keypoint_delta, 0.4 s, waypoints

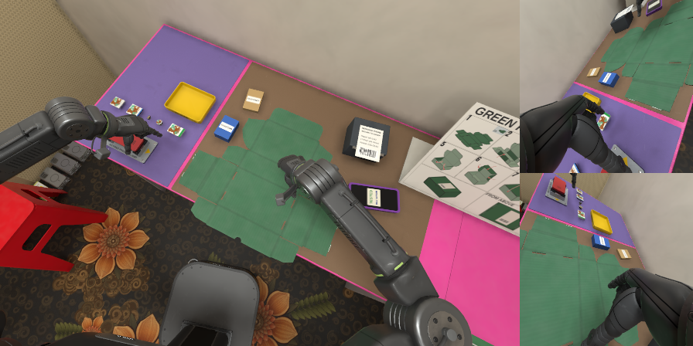R 89 627 191, 6 99 -13, -36 14 92, 60, tips 13 -11 103, 12 87 104, 5 37 62, -8 34 56, -18 32 50. L -319 627 298, -10 99 -9, -77 -13 -63, 61, tips 13 11 103, 13 -89 104, 5 -37 62, -8 -34 56, -18 -32 50. Base. Camera 1556, 2 95 32, 100 -2 0

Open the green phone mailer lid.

R503500498501500497498501505t500500500i501502500m500500500r500500500l500500500 L503499498503500504496499498t500500500i501500500m500500500r500500500l500500500 B490465399
